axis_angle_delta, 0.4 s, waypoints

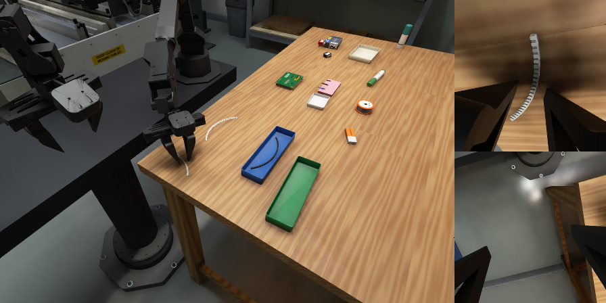R 304 -129 179, -4 3 -100, 1 100 3, 66. L 383 47 15, 31 -17 -94, 45 89 -2, 23. Camera 750 -260 493, -42 58 -70, 82 58 -2

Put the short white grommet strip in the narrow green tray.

right position: 0.0 0.0 0.0; rotation: 0.66 -0.63 0.40 0.1
left position: 0.2 0.5 0.0; rotation: 0.69 0.38 0.62 1.0; gripper: 0.0
